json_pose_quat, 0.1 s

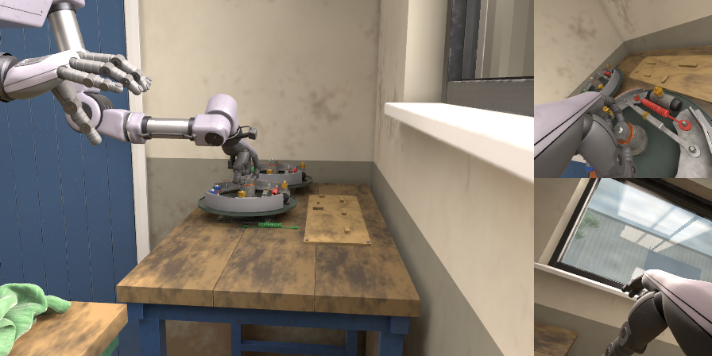R 381 -256 310, 70 26 -67, 71 -17 68, 96, tips 15 -12 123, 26 105 124, 5 106 125, -16 106 122, -40 102 103. L 471 343 85, -1 0 -100, -30 -96 0, 22, tips 16 -21 109, 23 -73 110, 5 -43 74, -11 -40 66, -27 -38 60. Base. Camera 670 -926 346, -11 98 -19, 99 11 0
{"right": {"position": [0.381, -0.256, 0.310], "rotation": [0.158, 0.665, 0.624, 0.377], "gripper": 0.096, "thumb": [0.015, -0.012, 0.123], "index": [0.026, 0.105, 0.124], "middle": [0.005, 0.106, 0.125], "ring": [-0.016, 0.106, 0.122], "little": [-0.040, 0.102, 0.103]}, "left": {"position": [0.471, 0.343, 0.085], "rotation": [0.002, -0.989, 0.150, 0.005], "gripper": 0.022, "thumb": [0.016, -0.021, 0.109], "index": [0.023, -0.073, 0.110], "middle": [0.005, -0.043, 0.074], "ring": [-0.011, -0.040, 0.066], "little": [-0.027, -0.038, 0.060]}, "base": [0.000, 0.000, 0.000]}

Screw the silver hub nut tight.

{"right": {"rotation": [0.157, 0.665, 0.625, 0.377]}, "left": {"position": [0.469, 0.341, 0.084], "rotation": [0.001, -0.995, -0.095, 0.009], "gripper": 0.020, "thumb": [0.016, -0.022, 0.108], "index": [0.023, -0.070, 0.109], "middle": [0.005, -0.043, 0.075]}}
